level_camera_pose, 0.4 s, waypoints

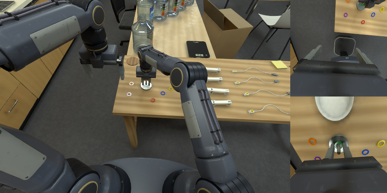R 7 666 574, 0 100 0, 100 0 -6, 27. L -145 390 375, 0 100 0, 100 0 -6, 110. Camera 697, 0 82 58, 100 0 0
R502667394500600500600500494027 L464598344500600500600500494110

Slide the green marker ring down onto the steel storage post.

R502668394500600500600500494037 L464597344
